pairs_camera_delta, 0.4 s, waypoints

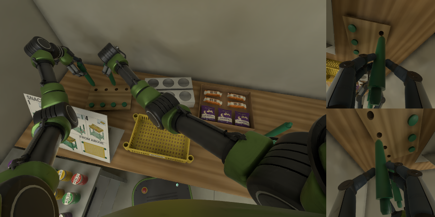R -309 -217 842, -48 31 82, -30 82 -48, 17, tips 0 -17 143, 12 19 146, -12 16 146. L -452 -214 840, 34 44 83, -12 -86 50, 17, tips 0 16 144, 12 -18 146, -12 -18 146. Base. Camera 815, 0 -50 -86

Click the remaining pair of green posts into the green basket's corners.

R: position x=+1 y=-24 z=-42 grip=-15 thumb thumb_x=+0 thumb_y=+36 thumb_z=-25 index index_x=+0 index_y=-35 index_z=-18 middle middle_x=+0 middle_y=-33 middle_z=-18 | L: position x=+0 y=-24 z=-42 grip=-15 thumb thumb_x=+0 thumb_y=-28 thumb_z=-15 index index_x=+0 index_y=+23 index_z=-10 middle middle_x=+0 middle_y=+26 middle_z=-11
